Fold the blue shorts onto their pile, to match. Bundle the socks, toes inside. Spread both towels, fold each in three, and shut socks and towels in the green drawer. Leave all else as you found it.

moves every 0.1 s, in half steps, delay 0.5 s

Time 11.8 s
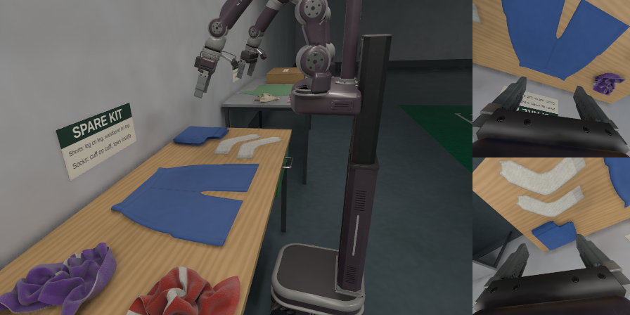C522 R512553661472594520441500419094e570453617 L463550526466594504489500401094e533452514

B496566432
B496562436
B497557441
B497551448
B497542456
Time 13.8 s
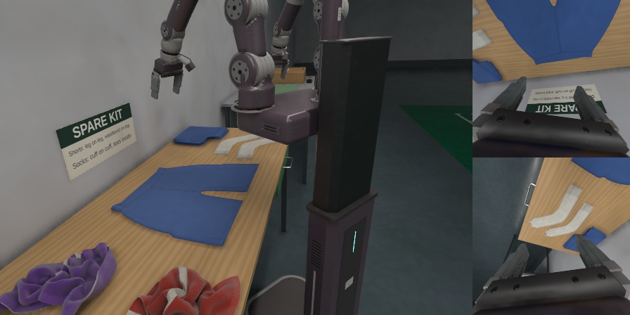C522 R542553623487594531408500460094e571453557 L431551532473594521440500420094e489452487

R501534496e501538498 L501536496e501538498
R501544498e499542502 L502544497e499544502
R501552498e498546506 L501550498e495546503
R501548498e498544503 L501546498e498544503
R501544498e499542502 L502544497e499542502
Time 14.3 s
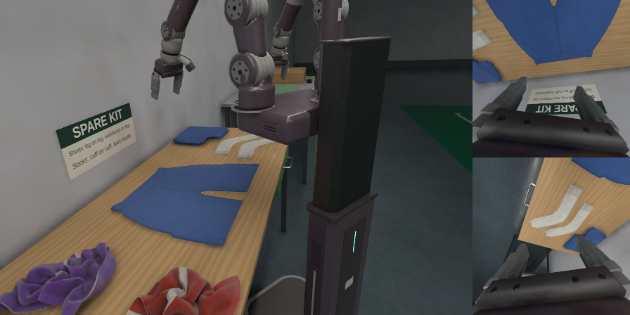C522 R543555623487594531408500460094e571456558 L431552532473594521440500420094e488454487

R502536497e501540498 L502538497e501540498
R502536497e501540498 L501536498e501540498
R502540497e500542500 L501538498e500542500
R501540498e500542500 L501540498e500542500
R501538498e500542500 L501540498e500542500
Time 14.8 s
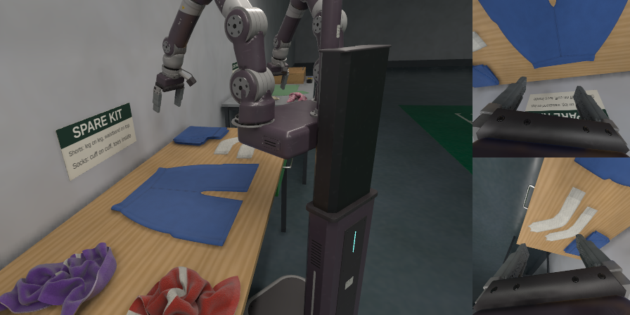C522 R542568623487594531408500460094e571468559 L431565532473594521440500420094e488466487

R501538498e500542500 L501540498e500542500
R501540498e500542500 L502540497e500542500
R501536498e501540498 L502534497e501540498
R501524498e503536492 L501524498e507536495
R501510498
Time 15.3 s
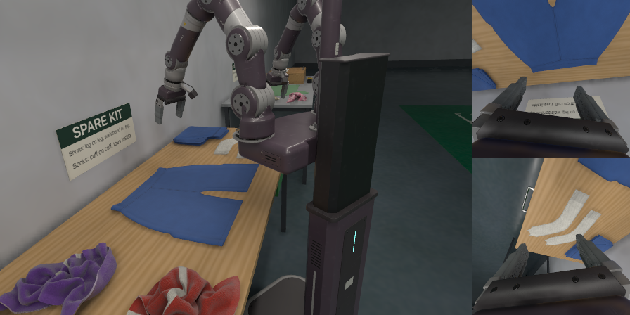C522 R543579623487594531408500460094e571479558 L431576532473594521440500420094e488477487

L501502498
hold
hold
hold
R496508492498496499500 L497508508500498500500
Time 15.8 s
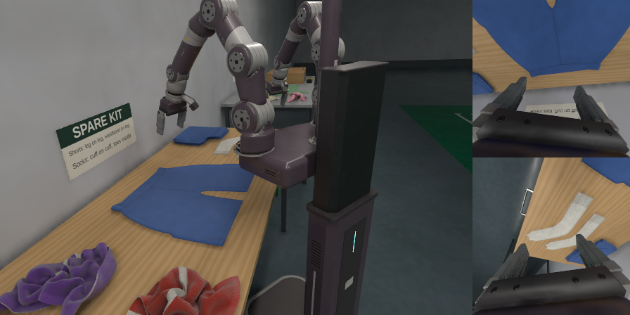C522 R543588623487594531408500460094e571489557 L431586532473594521440500420094e489487486

R492520484497490498493 L491520518500496500493
R486532476497484495500 L487532530500494500500
R482538471495480493487 L483540538500492500494
R477544467495478493500 L478546544502492501500
R477548464495476493482 L477548548502492501495
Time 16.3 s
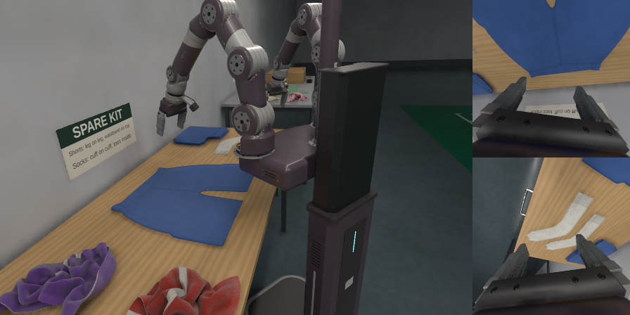C522 R542588623487594531408500460094e571489558 L431586532473594521440500420094e488487487

R477550462493474492500 L477550548500490500500
R477548462492474494495 L477550548502490501495
R476548463492474494500 L477550548502490501500
R477548464493476492494 L479550550502492501494
R477548464495476493500 L477550548502492501500
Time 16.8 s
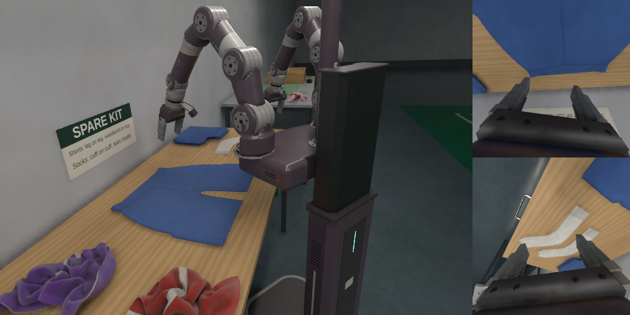C522 R538598616487596525416503445076e566492561 L426596542471594519446500416076e479495499

R477548462495474493495 L476550550502490501495
R477548462493474492500 L476550550502490501500
R477548464492476494494 L476550550502490501494
R477548464492476494500 L477550548502490501500
R477548464495474493495 L477550548502490501495
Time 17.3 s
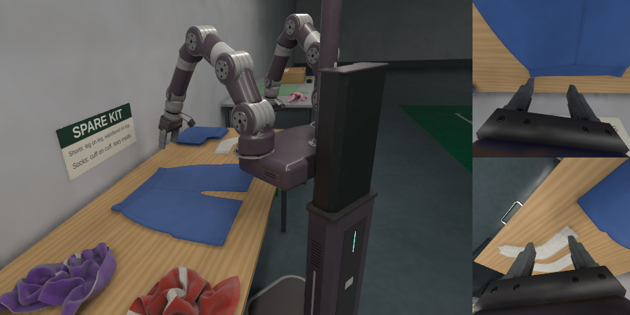C522 R531612607489598516432504427065e558498566 L420610555470594516453500412065e470508512

R478548463495474493500 L476548550502492501500
R478548463492476494495 L476548550503492500495
R482546465492476494500 L477546546503490500500
R481540470495478493500 L481542541502492501500
R484530475497484495500 L484532533502494501500
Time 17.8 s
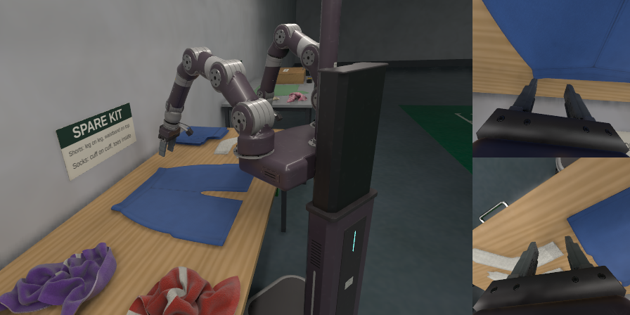C522 R525625597493600507452503413049e548507569 L413625569468594513462499408049e465526523

R492522481497488498500 L489522524502496501500
R496512489 L496510512
R501502496500498500497 L500502503502500501497
R501498498500500500497 L503498500500500500497
hold
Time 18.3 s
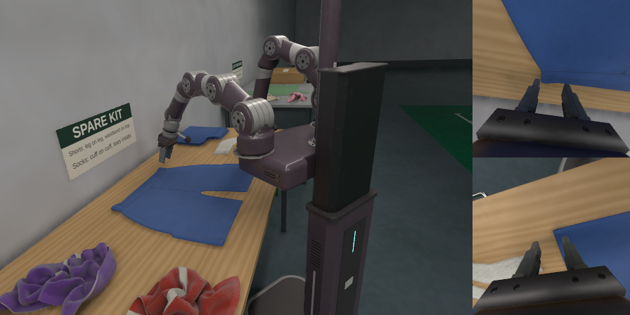C522 R519638589499600501472501404044e538517570 L407638581468594510469500405044e462546531

hold
hold
hold
hold
L501496498
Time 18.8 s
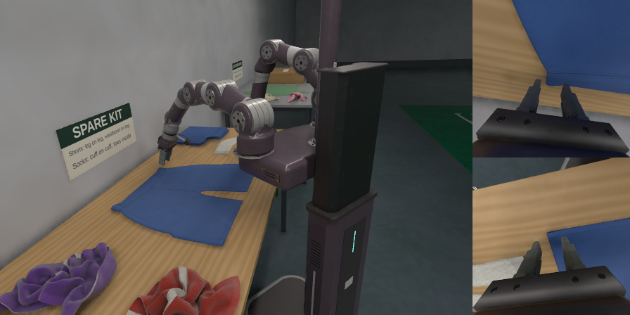C522 R518640587500600500476500403041e537518570 L406640584468594510471500404041e461549531

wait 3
R501504496 L498502496
R499510494 L497508495
R496516492 L493514492
R496520489 L491518493
R496522489 L492520491
R496522489500500503500 L492518491
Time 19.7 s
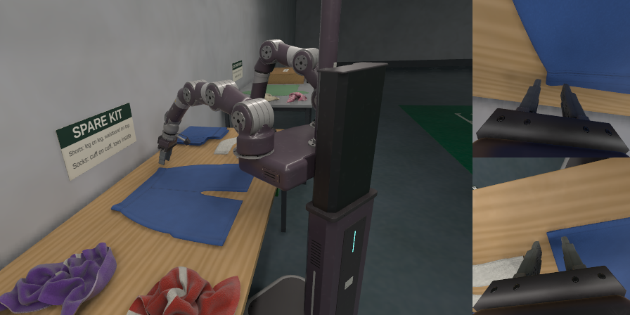C522 R518640587500600500476500403041e536518570 L406640584468594510471500404041e461550531

R497518490 L492516491
R498512493 L495510493500498503500
L498506496
L501500498
hold
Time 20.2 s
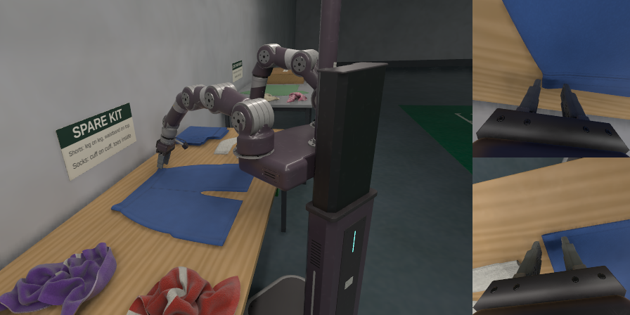C522 R516646584500600500476500403041e533523570 L403645582468594510470500404041e459554531

hold
R501500498
R501502498 L501500498
R501502498 L501502498
R501502498 L500502500
